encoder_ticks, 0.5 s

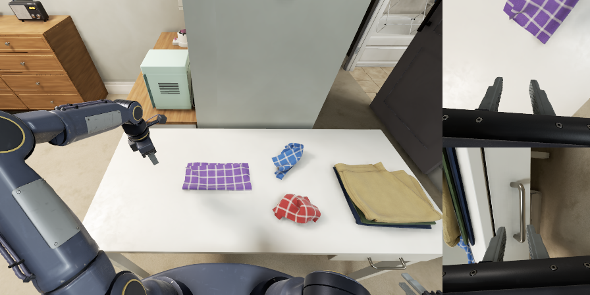R joints 114 61 20 83 54 55 -67, 158 -620 769, 84 1 -54, -54 -4 -84, 31. L joints 19 37 21 88 -33 58 -46, 524 256 981, 4 -8 -100, -87 -49 1, 40. Torso joints 567. Base. Head 0 49. Camera 49 -1 1578, 66 0 -75, 0 -100 0
3343,2740,2280,2993,2666,2676,1290,31,2265,2464,2284,3049,1677,2713,1528,40,567,0,0,2048,2049,2603

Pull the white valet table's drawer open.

3345,2787,2281,2955,2673,2694,1298,31,2265,2464,2284,3050,1676,2713,1528,40,567,0,0,2048,2049,2603
